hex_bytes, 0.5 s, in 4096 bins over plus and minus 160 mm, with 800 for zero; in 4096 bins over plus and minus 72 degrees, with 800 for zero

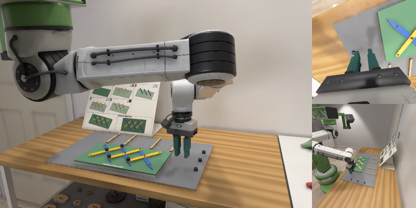R 78 387 797, -1 100 0, -87 0 50, 25. Base. Camera 461, -1 25 97, 100 4 0

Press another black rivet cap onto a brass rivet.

757620938800800800BC9800800800
